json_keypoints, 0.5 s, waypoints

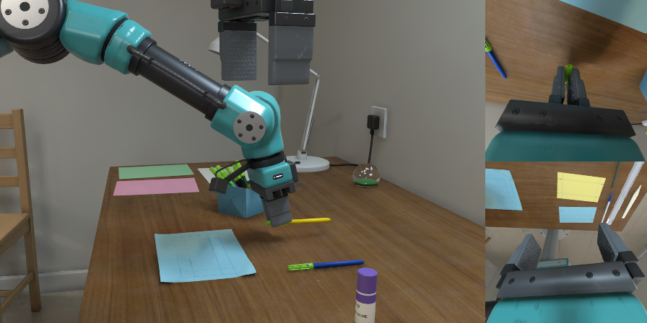R 637 -314 316, 0 0 -100, 0 -100 0, 94. L 835 -10 46, 21 -8 -97, 15 99 -5, 9. Camera 407 -750 327, 42 88 -21, 90 -43 0
{"right": {"points": [637.4, -313.5, 436.2, 637.4, -256.5, 316.2, 637.4, -370.5, 316.2]}, "left": {"points": [809.5, 0.4, 162.7, 836.7, 4.4, 45.1, 832.4, -23.8, 46.6]}}

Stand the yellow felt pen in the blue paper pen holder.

{"left": {"points": [827.3, 64.2, 250.7, 824.9, 38.0, 133.2, 831.9, 20.0, 138.7]}}
